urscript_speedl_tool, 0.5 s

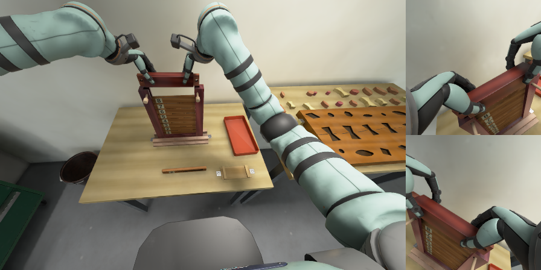R -56 256 440, -39 92 -4, -9 1 100, 24, tips 14 19 107, 17 56 107, 4 56 107. L -166 254 431, 39 92 2, 7 -1 -100, 24, tips 12 -20 106, 17 -57 107, 3 -57 108. Base. Camera 1343, 1 80 60, 100 -2 0

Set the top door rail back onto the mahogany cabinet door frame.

speedl(in_tool([-0.001, 0.010, 0.003, 0.00, -0.01, -0.01]), a=5) # right
rq_move(228) # right
set_thumb([0.000, 0.000, 0.000]) # right
set_index([0.000, 0.000, 0.000]) # right
set_middle([0.000, 0.000, 0.000]) # right
speedl(in_tool([-0.001, -0.010, 0.003, 0.00, 0.01, 0.00]), a=5) # left
rq_move(227) # left
set_thumb([0.000, 0.000, 0.000]) # left
set_index([0.000, 0.000, 0.000]) # left
set_middle([0.000, 0.000, 0.000]) # left
set_base([0.000, 0.000, 0.000])
